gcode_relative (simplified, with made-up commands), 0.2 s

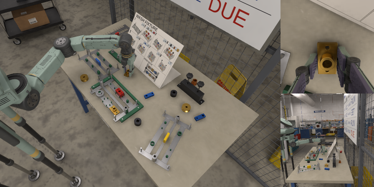R 811 -69 20, 0 0 -100, 39 -92 0, 34. Base. Camera 325 -774 958, 37 45 -81, 76 -64 0

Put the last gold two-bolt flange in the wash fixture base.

G91 G1 X0.0 Y0.0 Z0.0 A0.0 B0.0 C0.0 S23.8
